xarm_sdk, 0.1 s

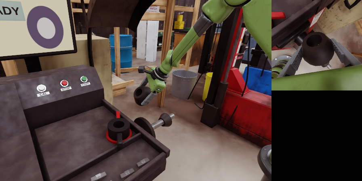R 541 54 920, 52 20 -83, 82 -40 41, 87. Camera 36 456 1243, 74 -53 -42, -58 -82 2
arm.set_servo_cartesian([540.6, 53.7, 920.4, 153.7, -21.9, 74.5])
arm.set_gripper_position(707)

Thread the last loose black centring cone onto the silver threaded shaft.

arm.set_servo_cartesian([537.1, -9.1, 905.1, 150.6, -13.5, 73.4])
arm.set_gripper_position(541)
